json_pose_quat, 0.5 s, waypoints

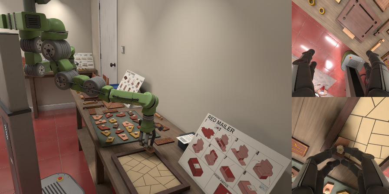R 339 -661 62, 0 0 -100, -97 -26 0, 16, tips 18 -16 147, 18 16 146, -18 9 144, -18 -9 144. L 459 461 207, 0 0 -100, 34 -94 0, 126, tips 18 74 147, 18 -74 147, -18 -74 147, -18 74 147. Base. Camera -355 -1323 640, 68 67 -30, 71 -70 4
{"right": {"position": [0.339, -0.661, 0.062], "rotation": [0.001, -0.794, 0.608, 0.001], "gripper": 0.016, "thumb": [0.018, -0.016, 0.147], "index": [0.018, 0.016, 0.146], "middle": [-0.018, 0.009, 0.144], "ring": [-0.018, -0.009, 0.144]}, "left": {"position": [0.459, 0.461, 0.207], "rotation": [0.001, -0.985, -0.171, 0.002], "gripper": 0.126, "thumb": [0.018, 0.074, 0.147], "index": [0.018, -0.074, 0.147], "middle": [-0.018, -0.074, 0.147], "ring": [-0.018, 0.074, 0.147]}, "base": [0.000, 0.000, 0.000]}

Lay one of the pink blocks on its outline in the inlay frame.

{"right": {"position": [0.342, -0.661, 0.056], "rotation": [0.001, -0.793, 0.609, 0.001], "gripper": 0.001, "thumb": [0.018, -0.011, 0.145], "index": [0.018, 0.009, 0.143]}, "left": {"position": [0.459, 0.462, 0.206], "rotation": [0.000, -0.985, -0.171, 0.002]}}
